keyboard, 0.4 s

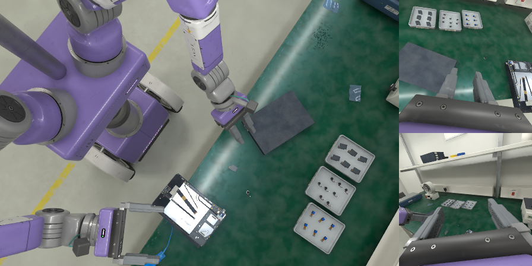R -97 637 -129, 99 9 -8, -7 -4 -100, 94. L 127 796 115, 47 69 -55, -73 -5 -68, 36. Camera 932, 0 99 15, 100 0 0

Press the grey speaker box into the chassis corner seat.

L> a9 f18 s48 i5 q6 j4
